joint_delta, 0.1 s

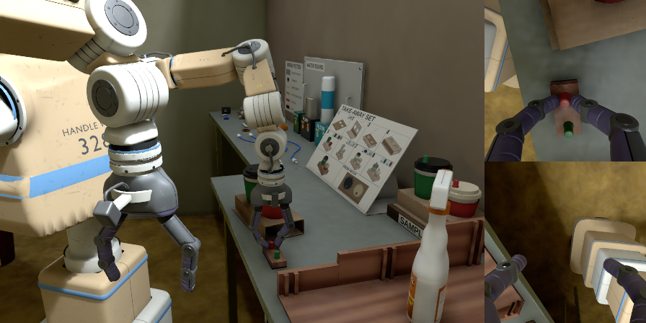R joints 134 41 -121 122 -72 25 -17, 339 -288 194, 0 0 -100, -100 -6 0, 88, tips 0 -53 146, 0 52 146. L joints 102 5 -119 87 -63 11 19, 404 117 34, 0 0 -100, 89 45 0, 10, tips 0 13 146, 0 -13 147. Torso joints 476. Base. Camera 594 -671 487, -29 91 -30, 95 30 -2

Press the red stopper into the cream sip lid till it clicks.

R500500500500500500500501t500500500i500500500 L500500500500500500500490t500487494i500520490 B500500500
